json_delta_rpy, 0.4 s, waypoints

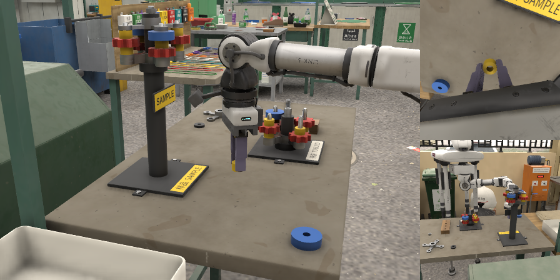R 755 179 929, -1 1 -100, 20 -98 -1, 26. Base. Camera 794 1013 1265, 2 -94 -33, -100 -2 0

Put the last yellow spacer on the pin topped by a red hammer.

{"arm": {"position": {"x": -81.8, "y": -59.7, "z": 23.6}, "rotation": {"roll": -0.4, "pitch": 0.2, "yaw": -7.7}, "grip": 0.13}, "base": {"forward": -0.2, "left": 0.1, "turn_left": 0.0}}
